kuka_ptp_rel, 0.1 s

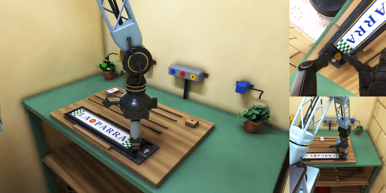R joints 27 33 3 126 -4 21 -76, 526 -211 885, 0 0 -100, 56 83 0, 30, tips 0 -28 176, 30 124 157, 0 26 178, -30 123 159. Torso joints 541. Camera 231 -704 1330, 49 75 -45, 84 -55 1

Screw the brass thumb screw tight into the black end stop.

PTP_REL {A1 2.53, A2 0.08, A3 3.01, A4 0.17, A5 -4.71, A6 0.17, A7 -8.36}
GRIP(30.1)
